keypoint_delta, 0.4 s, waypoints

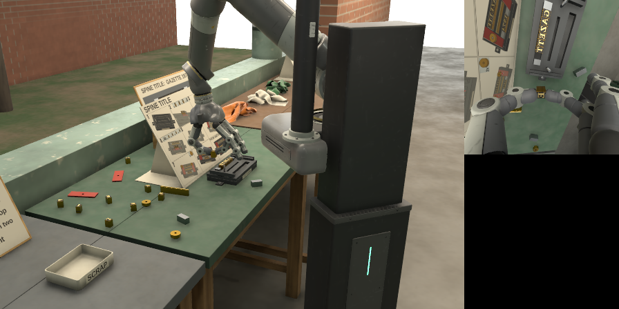R -60 557 1501, 17 98 -4, 95 -17 -26, 12, tips 0 -20 157, 30 95 176, 0 15 160, -30 94 176. Base. Camera 1462, 0 35 94, 100 0 0

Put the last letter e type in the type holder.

R516521555514497491490500492t500506497i500500500m500490496r500500500 B500500500
